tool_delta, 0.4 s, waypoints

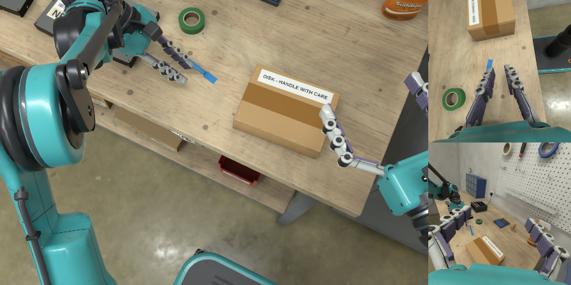R 201 529 235, -35 7 93, 93 0 36, 116. L -78 817 416, 60 78 -20, -33 1 -94, 24. Camera 886, -1 96 30, 100 1 0

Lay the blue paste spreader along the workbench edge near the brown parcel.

R500500499500500500500 L480453504480492526500
